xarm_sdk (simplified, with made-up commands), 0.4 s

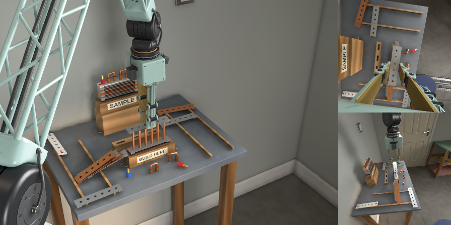R 554 -545 961, 0 0 -100, -100 0 0, 31. Base. Camera -597 18 1795, 74 -41 -53, -49 -87 -1
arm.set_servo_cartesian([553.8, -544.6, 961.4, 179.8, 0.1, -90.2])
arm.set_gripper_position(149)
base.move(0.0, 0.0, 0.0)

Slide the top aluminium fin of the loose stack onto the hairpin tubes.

arm.set_servo_cartesian([554.3, -544.1, 929.4, 179.1, -1.4, -90.2])
arm.set_gripper_position(107)
base.move(-0.1, 0.0, 0.0)
